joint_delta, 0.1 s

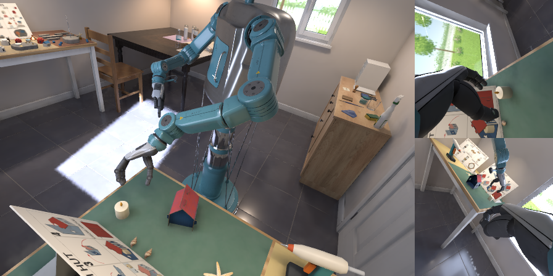R joints 31 24 -57 92 63 -51 -32, 378 1 123, -2 16 -99, 25 96 15, 0, tips 33 78 94, 29 110 121, 5 40 64. L joints 46 64 -81 91 9 -46 51, 475 468 128, 10 50 -86, -99 15 -2, 62, tips 15 -8 124, 24 -85 125, 6 -85 125. Torso joints 501. Base. Camera 427 966 687, -26 -76 -59, -96 22 14

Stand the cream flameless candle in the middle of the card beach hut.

R500500500500501500500500t500500500i500501500m500500500 L536452486337654637412500t500500500i500500500m500500500 B500500500
